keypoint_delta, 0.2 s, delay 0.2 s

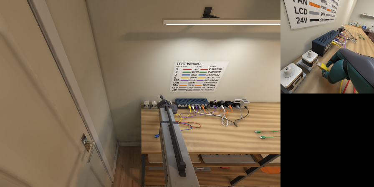R 264 813 758, -6 90 43, 99 0 13, 0, tips 17 39 121, 16 62 122, 7 33 71, -8 29 64, -17 31 57. Base. Camera 1704, 0 64 77, 100 0 0

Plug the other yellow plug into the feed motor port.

R520518487484499495483499502t501511496i502488497m500500499r500500499l500500501 B500500500
